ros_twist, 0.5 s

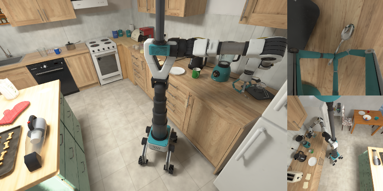R 200 -657 22, 0 0 -100, -40 92 0, 1, tips 0 -10 167, 6 3 166, -4 4 166. Base. Camera -881 -185 763, 74 28 -62, 30 -95 -7

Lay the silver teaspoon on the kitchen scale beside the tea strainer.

twist: {linear: {x: 0.095, y: -0.176, z: -0.005}, angular: {x: 0.00, y: 0.02, z: -0.02}}
gripper: {position: 0.000}
thumb: {thumb_x: 0.000, thumb_y: 0.000, thumb_z: 0.000}
index: {index_x: 0.000, index_y: 0.000, index_z: 0.000}
middle: {middle_x: 0.000, middle_y: 0.000, middle_z: 0.000}
cmd_vel: {linear: {x: 0.000, y: 0.000}, angular: {z: 0.000}}
